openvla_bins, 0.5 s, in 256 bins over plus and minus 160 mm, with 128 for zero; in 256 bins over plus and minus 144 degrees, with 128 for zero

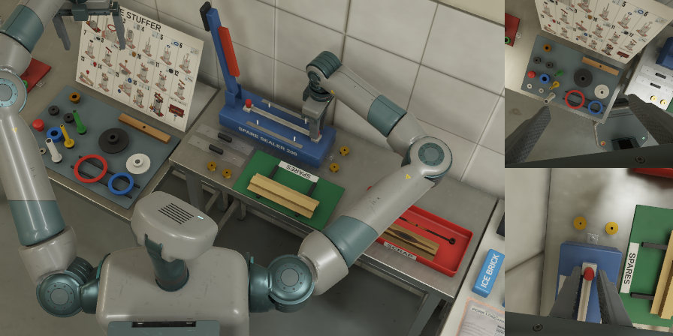R 179 -106 1873, 1 53 85, -50 74 -46, 27. L -396 -313 1690, 1 54 84, 100 -1 -1, 128. Base. Camera 2447, -2 -53 -85

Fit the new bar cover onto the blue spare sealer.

100 158 101 128 128 128 72 128 128 128 128 128 128 255 128 128 128
